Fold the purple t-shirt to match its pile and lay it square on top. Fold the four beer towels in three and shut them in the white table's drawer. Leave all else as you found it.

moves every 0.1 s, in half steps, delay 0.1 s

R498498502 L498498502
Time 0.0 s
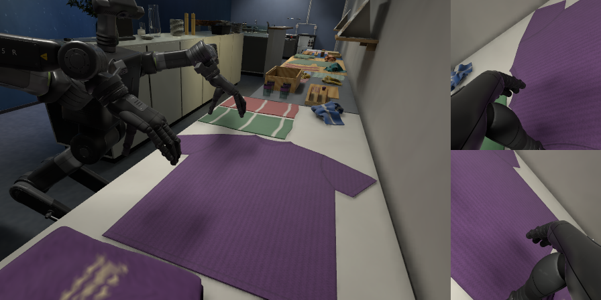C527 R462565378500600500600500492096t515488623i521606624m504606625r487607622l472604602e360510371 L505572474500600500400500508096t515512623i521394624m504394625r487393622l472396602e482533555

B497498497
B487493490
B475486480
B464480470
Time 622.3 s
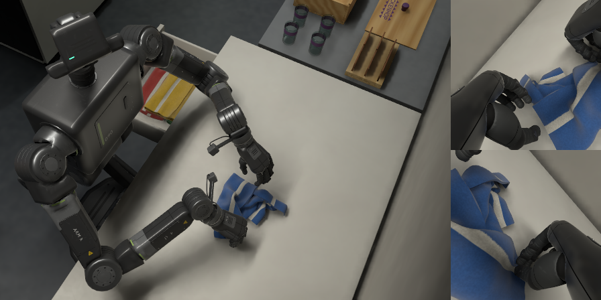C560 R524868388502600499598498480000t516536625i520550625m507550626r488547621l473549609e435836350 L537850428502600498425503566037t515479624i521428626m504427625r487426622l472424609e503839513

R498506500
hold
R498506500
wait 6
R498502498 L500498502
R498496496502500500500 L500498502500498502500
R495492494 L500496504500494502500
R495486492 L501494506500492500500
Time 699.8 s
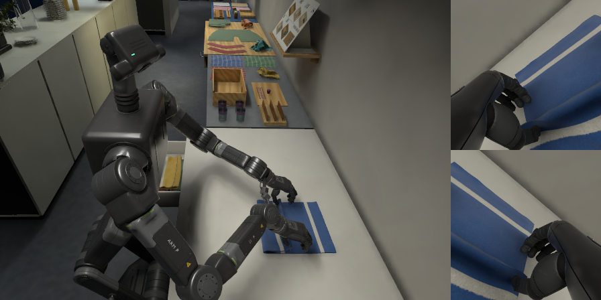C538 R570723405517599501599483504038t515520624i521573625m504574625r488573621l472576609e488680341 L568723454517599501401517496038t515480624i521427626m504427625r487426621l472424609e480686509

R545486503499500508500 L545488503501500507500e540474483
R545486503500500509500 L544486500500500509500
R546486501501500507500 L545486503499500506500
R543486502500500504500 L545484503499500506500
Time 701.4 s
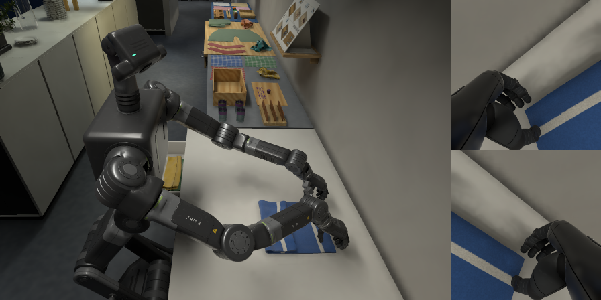C538 R600720406502600500600498505038t515520624i521573625m504574625r488573621l472576609e507665363 L598720455502600500400502496038t515480624i521427626m504427625r487426621l472424609e502668491

L497498501
hold
hold
L496498500
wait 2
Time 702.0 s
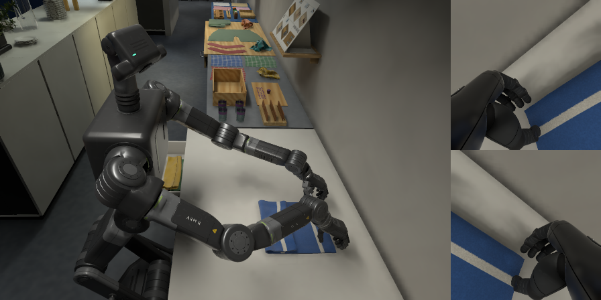C538 R600720406502600500600498505038t515520624i521573625m504574625r488573621l472576609e507665363 L598720455502600500400502496038t515480624i521427626m504427625r487426621l472424609e502668491

hold
R489494500t500494500i500506500m500505500r500506500l500506500 L490494502t500506500i500494500m500494500r500494500l500494500
R478492499t500489500i500511500m500511500r500511500l500510500 L480492500t500511500i500488500m500489500r500488500l500489500
R468490499t500484500i500516500m500516500r500515500l500513500 L469490501500498500500t500516500i500484500m500484500r500485500l500486499
R461488500499502502500i500512500r500512500l501509499e487508470 L461488498i500488500r500488500l500490499
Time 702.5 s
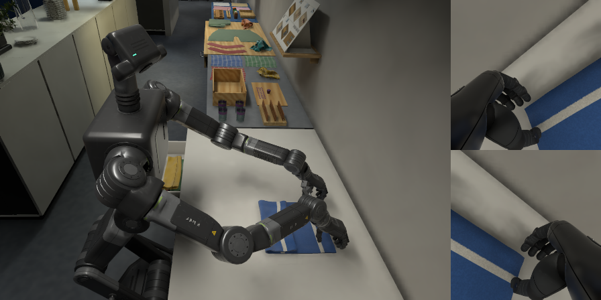C538 R599719406503600500600497505048t515515624i521578625m504578626r487579621l472581609e506666361 L596719456502600500400502496049t515485624i521421626m504421625r487421621l472418610e501669493

R452486498 L452488500l500495499
R444490499t500497500r500503500l500503499 L444488499l500498499e475520535
R437494498 L439492499e473520536
R439494499 L439496499
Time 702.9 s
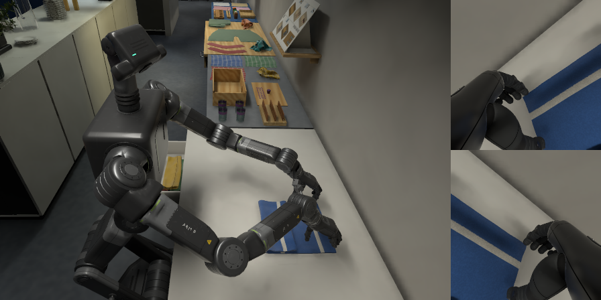C538 R589717406502600500600498504072t515504624i521590625m504590626r487591621l474588609e502669353 L587717455503600500400503495072t515496624i521410626m504410625r487409621l472408608e496674500

R439498499499500502500 L439498499499500502500
R439500499 L440500497
R439500499500500504500 L440500497500500504500
R440500497 L438502496
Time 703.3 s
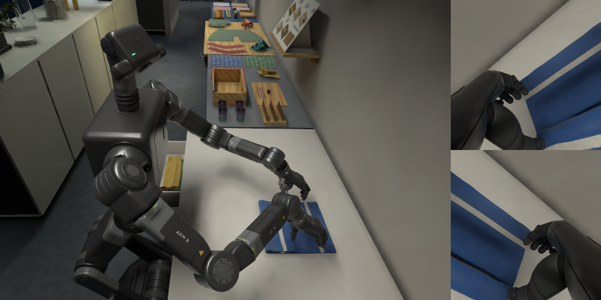C538 R576717405502600500600498504072t515503625i521590625m504590626r487591622l472593608e497673346 L574717455502600500400502495072t515497624i521410626m504409625r487409621l473411609e489679506

R440502497 L439504499
R439506499 L442506498
R447510500e479508478 L448508499
R459512499 L459512499
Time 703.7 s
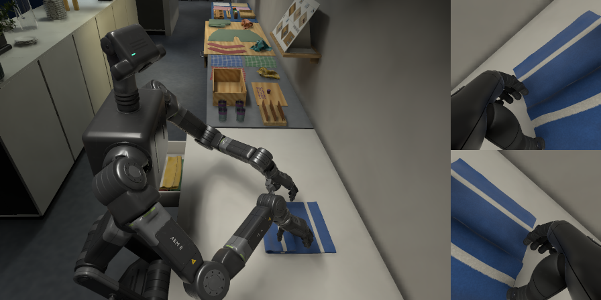C538 R564718405500600500600500504072t515503625i521590625m504590626r487591622l472593608e491677341 L562718454501600500400501495072t515497624i521410626m504409625r487409621l473411609e483683510

R470512498 L470512499e486506511
R478510499 L478510499
R488504501
L494500499
